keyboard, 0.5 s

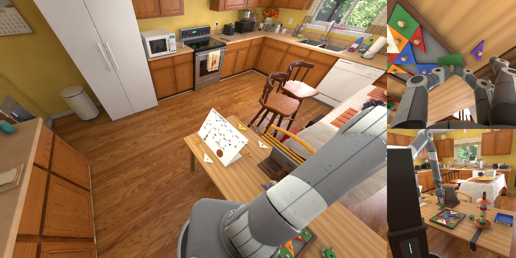R 527 886 206, 13 99 1, 25 -4 97, 7, tips 0 -16 175, 30 94 176, 0 15 178, -30 94 176. Base. Camera 1001, 0 75 66, 100 0 0

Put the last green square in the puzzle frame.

> d34 f31 s11 q28 x7
